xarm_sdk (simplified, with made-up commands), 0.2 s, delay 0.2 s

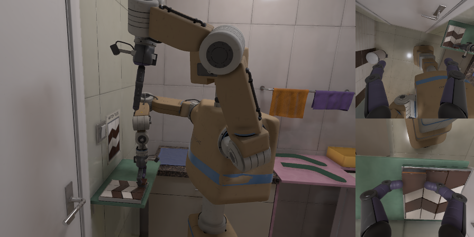R 311 -213 38, 0 0 -100, 24 97 0, 42, tips 0 -32 131, 0 27 130. L 333 198 513, 15 0 -99, 0 -100 0, 126, tips 0 75 146, 0 -74 147. Base. Camera 329 816 604, -18 -96 -22, -98 17 4
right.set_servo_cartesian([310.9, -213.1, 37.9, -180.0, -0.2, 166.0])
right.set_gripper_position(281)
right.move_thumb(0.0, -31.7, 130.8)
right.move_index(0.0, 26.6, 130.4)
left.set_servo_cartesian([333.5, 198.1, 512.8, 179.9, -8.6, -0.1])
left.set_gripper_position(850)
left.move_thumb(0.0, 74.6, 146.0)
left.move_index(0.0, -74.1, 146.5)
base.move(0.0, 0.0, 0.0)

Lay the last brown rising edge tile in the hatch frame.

right.set_servo_cartesian([310.7, -212.3, 36.4, -180.2, -0.3, 166.0])
right.set_gripper_position(180)
right.move_thumb(0.0, -27.7, 129.1)
right.move_index(0.0, 21.2, 128.6)
left.set_servo_cartesian([333.3, 196.2, 512.9, 180.0, -8.6, -0.1])
base.move(0.1, 0.0, 0.0)
